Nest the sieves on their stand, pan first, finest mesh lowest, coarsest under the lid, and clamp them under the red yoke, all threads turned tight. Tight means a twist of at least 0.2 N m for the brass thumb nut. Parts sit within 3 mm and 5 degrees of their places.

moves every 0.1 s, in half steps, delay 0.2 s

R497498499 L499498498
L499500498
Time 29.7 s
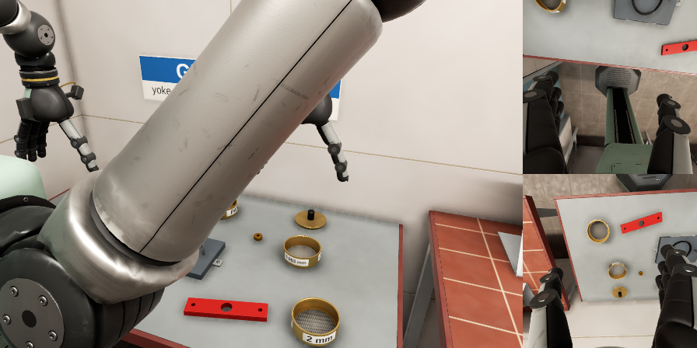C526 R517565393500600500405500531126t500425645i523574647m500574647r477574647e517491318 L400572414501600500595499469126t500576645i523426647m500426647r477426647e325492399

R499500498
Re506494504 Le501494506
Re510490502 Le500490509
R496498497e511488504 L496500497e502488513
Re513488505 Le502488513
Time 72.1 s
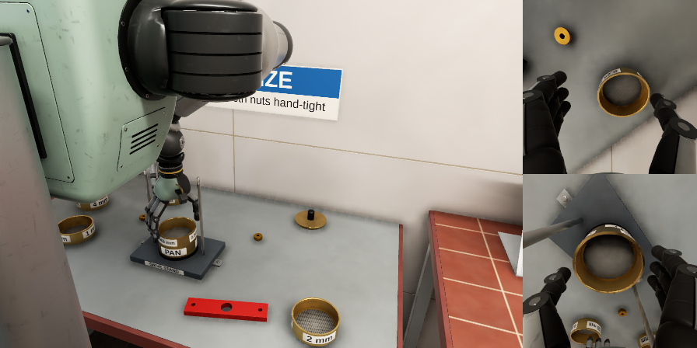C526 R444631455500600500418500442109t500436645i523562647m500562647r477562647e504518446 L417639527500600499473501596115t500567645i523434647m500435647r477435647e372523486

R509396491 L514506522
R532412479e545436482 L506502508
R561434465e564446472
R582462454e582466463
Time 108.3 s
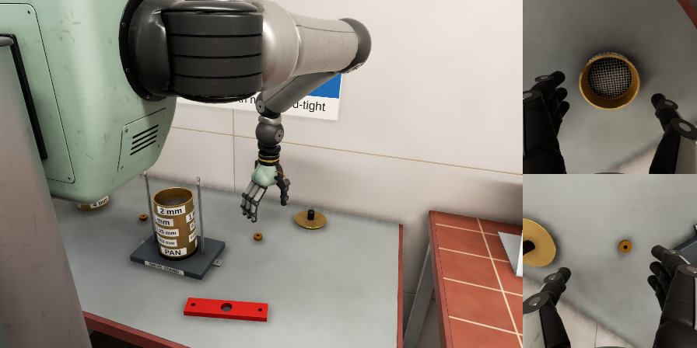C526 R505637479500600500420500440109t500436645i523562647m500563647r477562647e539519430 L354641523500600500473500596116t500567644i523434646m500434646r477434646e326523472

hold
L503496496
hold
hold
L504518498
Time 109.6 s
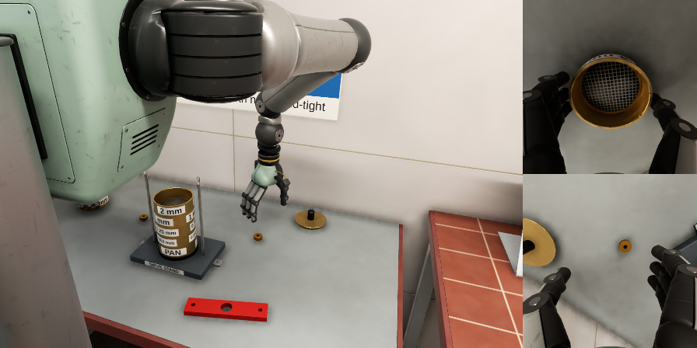C526 R505637479500600500420500440109t500436645i523562647m500563647r477562647e539519430 L355653524500600500474500596099t500559644i523443646m500442646r477443646e331530474

Li500501500r500501500
Lt500491502i500502501m500506501r500504501
Lt500478502i500508501m500512501r500510501
Lt500467500i500516500m500519501r500517500
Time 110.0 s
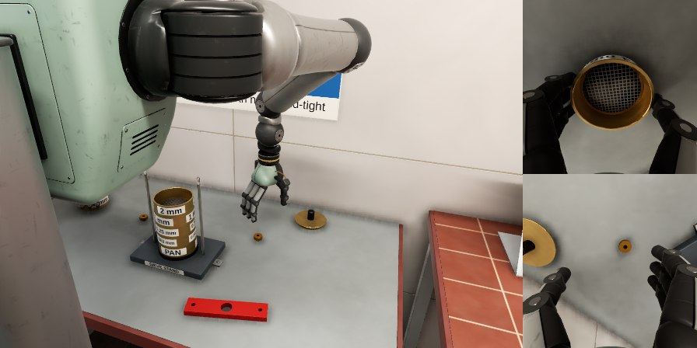C526 R505637479500600500420500440109t500436645i523562647m500563647r477562647e539519430 L355653523500600500474500596101t500562645i523448647m500444646r477449646e331530473

Lt500470499i500516499
Lt500470499i500517499m500520500r500517499
hold
L501494497
L501472497
L502444499
L502414499e480448497
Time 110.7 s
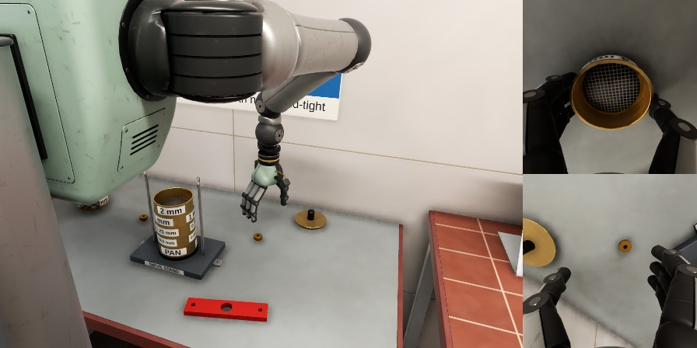C526 R505637479500600500420500440109t500436645i523562647m500563647r477562647e539519430 L355653523500600500474500596096t500559645i523450647m500445646r477450647e330529473

L501396497501500502500e475442490
L504386498
L506386495
L514390488
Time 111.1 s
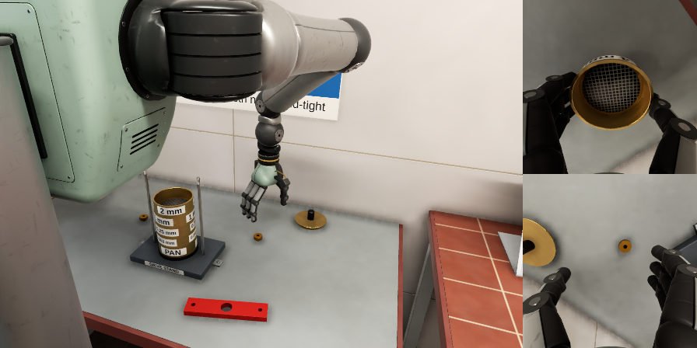C526 R505637479500600500420500440109t500436645i523562647m500563647r477562647e539519430 L355634523500600501474499596096t500559645i523450647m500445646r477450647e323518470

L526396480
L542404468
L554412457
L566428449e509470504
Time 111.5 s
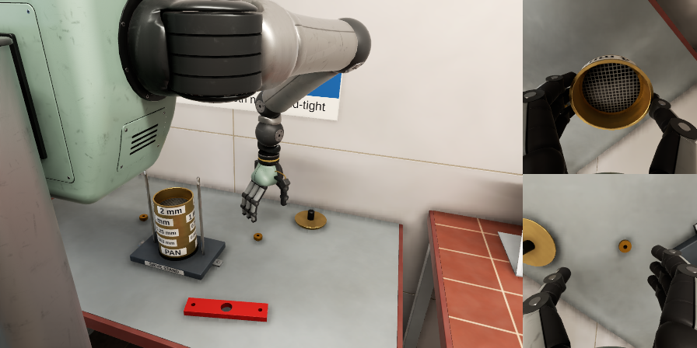C526 R505637479500600500420500440109t500436645i523562647m500563647r477562647e539519430 L359611520500600501474499596096t500559645i523450647m500445646r477450647e318509466

L576442441e516460510
L580456437e523464515
L584466435e533466521
L585468433e541462524
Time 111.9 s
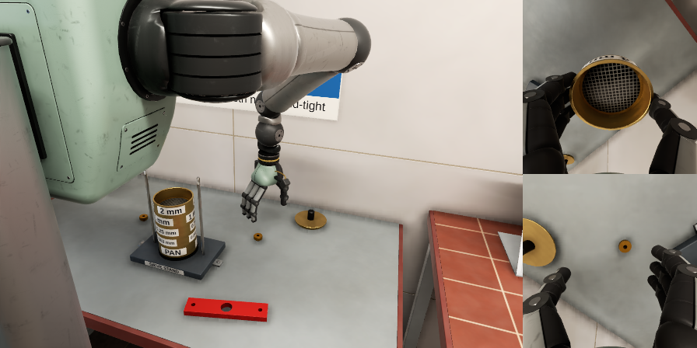C526 R505637479500600500420500440109t500436645i523562647m500563647r477562647e539519430 L375596507500600500474499596096t500559645i523450647m500445646r477450647e319502466

L586468434500500500500e547464526
L586468432e554462527
L586470432e561458527
L584470435499500498500e565464526
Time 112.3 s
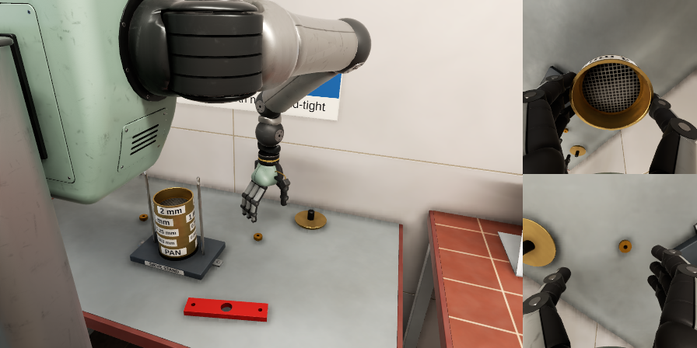C526 R505637479500600500420500440109t500436645i523562647m500563647r477562647e539519430 L391591495499600500474500596096t500559645i523450647m500445646r477450647e329494472

L585468433e571468525
L586468434e577472524
L586470434e582470521
L585470433e593452511
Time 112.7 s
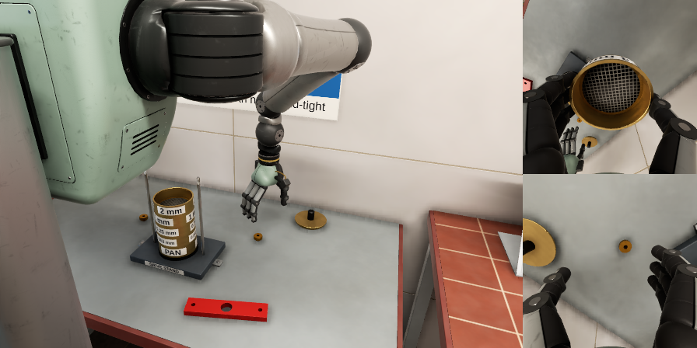C526 R506637479500600500420500440109t500436645i523562647m500563647r477562647e539519430 L409584481499600500474500596096t500559645i523450647m500445646r477450647e344486477

L585468433e596450503
L586468430e595464501
L583476433501500497500e592480500
L574506442e590500506
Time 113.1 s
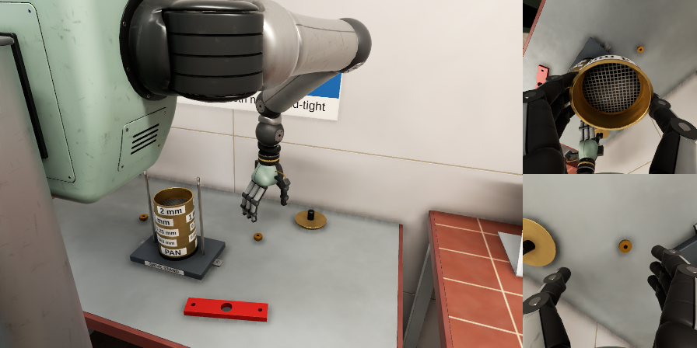C526 R506637479500600500420500440109t500436645i523562647m500563647r477562647e539519430 L428578466499600500474500596096t500559645i523450647m500445646r477450647e365477478

L559542452e586526510
L532574470e564550517
L508588489e539558519
L496576497e522552516
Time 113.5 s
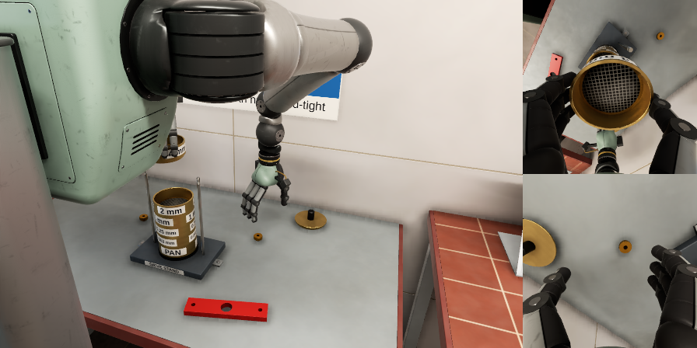C526 R506637479500600500420500440109t500436645i523562647m500563647r477562647e539519430 L443583455499600500474500596096t500559645i523450647m500445646r477450647e383481480

L495552498
L496526497
hold
hold
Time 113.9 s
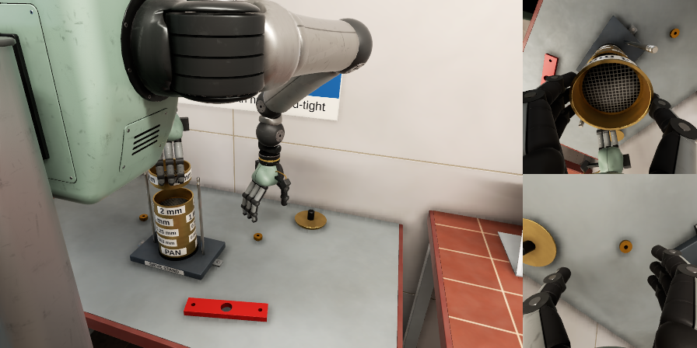C526 R506637479500600500420500440109t500436645i523562647m500563647r477562647e539519430 L443598455500600500473500596096t500559645i523450647m500445646r477450647e386489482

hold
hold
L496498500
L496498500
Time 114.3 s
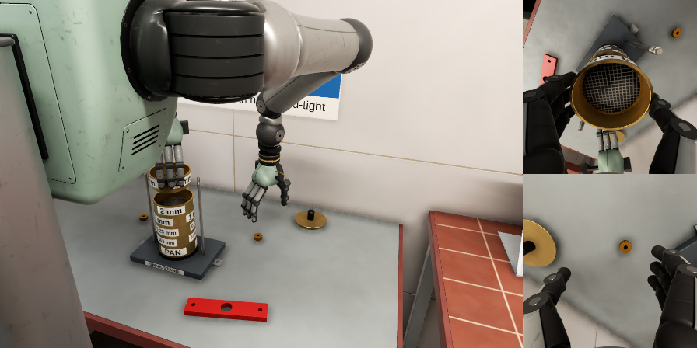C526 R506637479500600500420500440109t500436645i523562647m500563647r477562647e539519430 L443598455500600500474500596096t500559645i523450647m500445646r477450647e386489482

hold
hold
L501514497499500503500
L503530496498500505500
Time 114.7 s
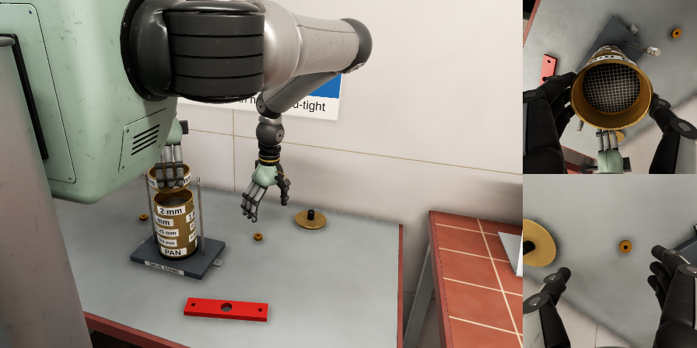C526 R506637479500600500420500440109t500436645i523562647m500563647r477562647e539519430 L443598455500600500474500596096t500559645i523450647m500445646r477450647e386489483

L503536496498500505500
L501530497
L499522498
L496514497
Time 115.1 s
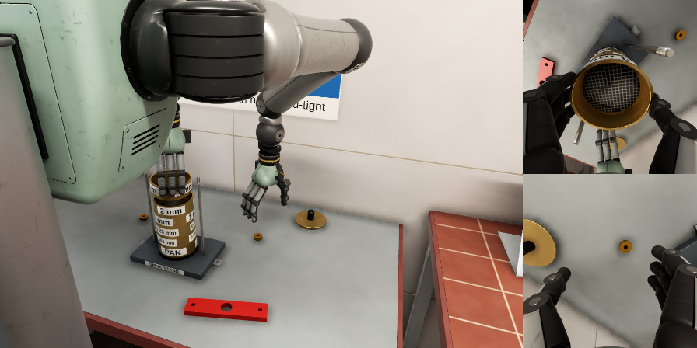C526 R506637479500600500420500440109t500436645i523562647m500563647r477562647e539519430 L443605455497600499473500596096t500559645i523450647m500445646r477450647e390495483

L498512496
L498510496t500478501i500512500m500514501r500512500
Lt500492501i500504500m500505500r500504500
L497506499t500500501i500499500m500499500r500499500
